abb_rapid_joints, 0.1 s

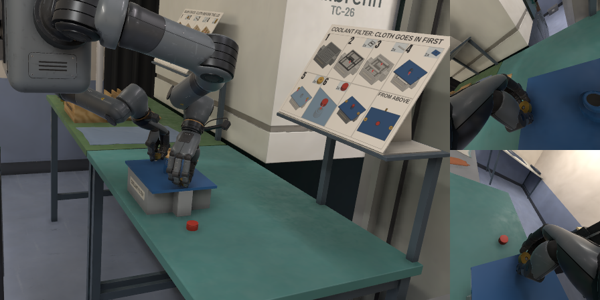R joints 74 25 -96 92 99 -95 -142, 414 -48 905, 0 -1 -100, -72 -69 0, 21, tips 17 28 123, 25 64 124, 6 67 125, -14 60 121. L joints 3 50 -56 126 -9 -87 97, 410 189 903, 0 0 -100, -86 -50 0, 20, tips 16 -29 123, 25 -65 124, 6 -66 124, -14 -61 121. Torso joints 785. Base. Camera -104 -1200 1366, 46 84 -28, 89 -45 10
T_ROB_R: MoveAbsJ [74.3,25.0,-95.6,92.0,98.9,-95.2,-142.2], vmax, fine, tool0;
T_ROB_R: g_MoveTo 21.1;
T_ROB_R: Set_thumb [16.7,27.8,123.0];
T_ROB_R: Set_index [25.1,64.0,124.1];
T_ROB_R: Set_middle [5.6,67.0,124.7];
T_ROB_R: Set_ring [-13.8,60.2,120.9];
T_ROB_L: MoveAbsJ [3.3,49.9,-56.3,125.9,-8.8,-86.9,97.1], vmax, fine, tool0;
T_ROB_L: g_MoveTo 20.2;
T_ROB_L: Set_thumb [16.4,-28.5,123.0];
T_ROB_L: Set_index [25.1,-64.7,124.4];
T_ROB_L: Set_middle [5.6,-65.7,124.2];
T_ROB_L: Set_ring [-13.8,-60.5,120.8];
Set_torso [785.0];
Set_base [0.0,0.0,0.0];

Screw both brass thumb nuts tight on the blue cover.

T_ROB_R: MoveAbsJ [72.8,26.8,-93.1,89.7,103.9,-92.3,-133.2], vmax, fine, tool0;
T_ROB_R: g_MoveTo 5.9;
T_ROB_R: Set_thumb [19.7,51.8,115.0];
T_ROB_R: Set_index [24.1,51.0,120.1];
T_ROB_R: Set_middle [5.6,58.8,121.6];
T_ROB_R: Set_ring [-13.8,60.3,120.8];
T_ROB_L: MoveAbsJ [3.3,58.3,-57.0,128.1,-6.6,-72.9,88.5], vmax, fine, tool0;
T_ROB_L: g_MoveTo 5.5;
T_ROB_L: Set_thumb [21.0,-59.6,110.3];
T_ROB_L: Set_index [23.2,-45.0,117.5];
T_ROB_L: Set_middle [5.6,-54.9,120.2];
T_ROB_L: Set_ring [-13.8,-59.7,120.8];
